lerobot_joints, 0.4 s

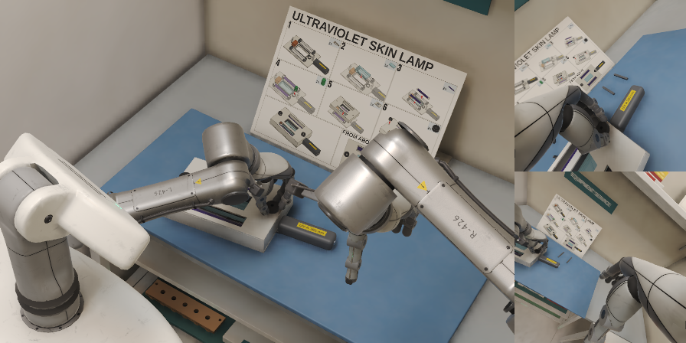R joints 73 64 -39 130 -109 102 -107, 487 -169 368, 0 0 -100, 100 0 0, 104, tips 9 -10 133, 25 112 135, 7 113 135, -11 113 131. L joints 35 26 -35 97 23 -77 33, 699 149 75, -1 1 -100, -97 24 1, 19, tips 16 -33 134, 26 -68 135, 6 -69 135, -11 -44 69. Torso joints 815. Base. Camera -279 -514 1315, 58 42 -70, 60 -80 2
{"right_j1.pos": 73.0, "right_j2.pos": 64.4, "right_j3.pos": -39.2, "right_j4.pos": 129.7, "right_j5.pos": -108.7, "right_j6.pos": 101.6, "right_j7.pos": -106.7, "right_grip.pos": 100, "right_thumb_x.pos": 8.8, "right_thumb_y.pos": -10.0, "right_thumb_z.pos": 133.1, "right_index_x.pos": 24.9, "right_index_y.pos": 112.3, "right_index_z.pos": 134.9, "right_middle_x.pos": 6.5, "right_middle_y.pos": 112.7, "right_middle_z.pos": 135.3, "right_ring_x.pos": -11.4, "right_ring_y.pos": 113.1, "right_ring_z.pos": 131.3, "left_j1.pos": 34.9, "left_j2.pos": 26.2, "left_j3.pos": -35.3, "left_j4.pos": 97.3, "left_j5.pos": 23.0, "left_j6.pos": -76.6, "left_j7.pos": 32.6, "left_grip.pos": 18, "left_thumb_x.pos": 15.7, "left_thumb_y.pos": -33.2, "left_thumb_z.pos": 134.0, "left_index_x.pos": 25.7, "left_index_y.pos": -67.7, "left_index_z.pos": 135.2, "left_middle_x.pos": 6.3, "left_middle_y.pos": -69.4, "left_middle_z.pos": 135.4, "left_ring_x.pos": -10.8, "left_ring_y.pos": -44.0, "left_ring_z.pos": 68.6, "t1.pos": 815.3, "forward.pos": 0.0, "left.pos": 0.0, "turn_left.pos": 0.0}

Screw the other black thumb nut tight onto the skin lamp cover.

{"right_j1.pos": 72.9, "right_j2.pos": 64.4, "right_j3.pos": -39.2, "right_j4.pos": 129.5, "right_j5.pos": -108.8, "right_j6.pos": 101.6, "right_j7.pos": -106.9, "right_grip.pos": 100, "right_thumb_x.pos": 8.8, "right_thumb_y.pos": -9.9, "right_thumb_z.pos": 133.1, "right_index_x.pos": 24.9, "right_index_y.pos": 112.2, "right_index_z.pos": 134.9, "right_middle_x.pos": 6.5, "right_middle_y.pos": 112.7, "right_middle_z.pos": 135.4, "right_ring_x.pos": -11.4, "right_ring_y.pos": 113.0, "right_ring_z.pos": 131.4, "left_j1.pos": 45.5, "left_j2.pos": 35.7, "left_j3.pos": -38.6, "left_j4.pos": 85.3, "left_j5.pos": 73.2, "left_j6.pos": -68.1, "left_j7.pos": -29.8, "left_grip.pos": 4, "left_thumb_x.pos": 16.7, "left_thumb_y.pos": -49.6, "left_thumb_z.pos": 129.0, "left_index_x.pos": 24.9, "left_index_y.pos": -61.8, "left_index_z.pos": 133.5, "left_middle_x.pos": 6.3, "left_middle_y.pos": -60.0, "left_middle_z.pos": 132.4, "left_ring_x.pos": -10.8, "left_ring_y.pos": -44.5, "left_ring_z.pos": 63.9, "t1.pos": 815.1, "forward.pos": 0.0, "left.pos": 0.0, "turn_left.pos": 0.0}
